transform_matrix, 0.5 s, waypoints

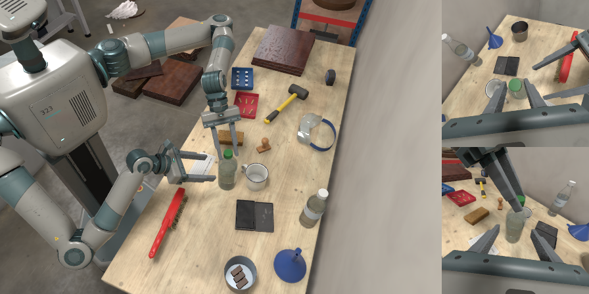R 522 215 160, 44 72 -55, 85 -52 0, 87. L 564 284 205, 48 -29 -83, -62 -78 -8, 48. Camera 929 -222 1056, -38 48 -79, 78 62 0
right matrix: 0.284 0.854 0.436 0.522 0.466 -0.521 0.716 0.215 0.838 0.000 -0.545 0.160; gripper: 0.087
left matrix: 0.624 -0.618 0.478 0.564 -0.551 -0.782 -0.292 0.284 0.555 -0.081 -0.828 0.205; gripper: 0.048

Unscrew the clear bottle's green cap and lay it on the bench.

right matrix: 0.283 0.854 0.437 0.522 0.465 -0.521 0.716 0.215 0.839 0.000 -0.544 0.160
left matrix: -0.114 -0.933 0.342 0.565 -0.978 0.045 -0.204 0.284 0.175 -0.357 -0.917 0.210
